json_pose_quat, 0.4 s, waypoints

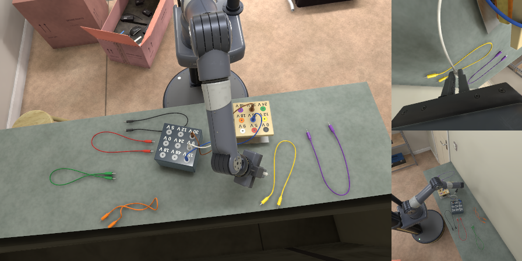R 647 154 81, 3 57 -82, -86 43 27, 10. Base. Camera 811 -22 968, -36 -4 -93, 9 99 -8
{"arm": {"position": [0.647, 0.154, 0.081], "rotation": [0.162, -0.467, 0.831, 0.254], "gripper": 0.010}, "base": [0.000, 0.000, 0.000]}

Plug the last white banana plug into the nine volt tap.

{"arm": {"position": [0.606, 0.146, 0.116], "rotation": [-0.071, -0.518, 0.836, 0.168], "gripper": 0.000}}
